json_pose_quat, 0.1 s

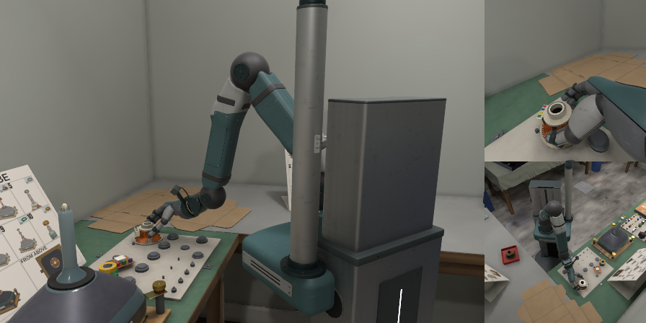R 492 297 36, 20 74 -65, 97 -25 1, 66, tips 15 7 124, 24 88 125, 6 88 125. Base. Camera -582 634 473, 83 -51 -21, -52 -85 0
{"arm": {"position": [0.492, 0.297, 0.036], "rotation": [0.253, -0.716, -0.558, -0.336], "gripper": 0.066, "thumb": [0.015, 0.007, 0.124], "index": [0.024, 0.088, 0.125], "middle": [0.006, 0.088, 0.125]}, "base": [0.000, 0.000, 0.000]}

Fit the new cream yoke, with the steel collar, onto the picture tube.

{"arm": {"position": [0.493, 0.302, 0.033], "rotation": [0.253, -0.715, -0.560, -0.335], "gripper": 0.068, "thumb": [0.015, 0.005, 0.124], "middle": [0.006, 0.087, 0.125]}}
